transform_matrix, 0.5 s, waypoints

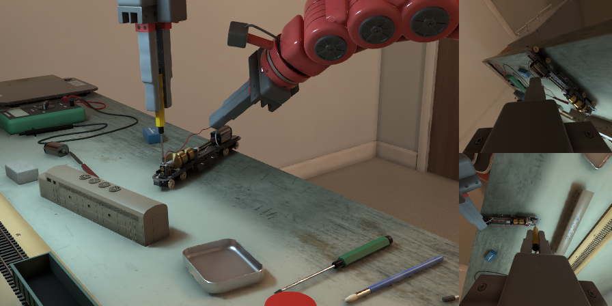R 655 -189 971, 0 0 -100, 94 35 0, 10. L 527 -247 909, 23 -75 -62, 45 65 -61, 0. Camera 991 447 1140, -54 -78 -32, -82 58 -3
right matrix: -0.352 0.936 0.002 0.655 0.936 0.352 0.002 -0.189 0.002 0.003 -1.000 0.971; gripper: 0.010
left matrix: -0.864 0.448 0.230 0.527 0.138 0.650 -0.747 -0.247 -0.484 -0.614 -0.623 0.909; gripper: 0.000

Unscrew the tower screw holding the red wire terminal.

right matrix: -0.693 0.721 0.003 0.654 0.721 0.693 -0.002 -0.189 -0.004 0.001 -1.000 0.969; gripper: 0.001
left matrix: -0.866 0.445 0.228 0.527 0.140 0.654 -0.743 -0.247 -0.481 -0.611 -0.629 0.906
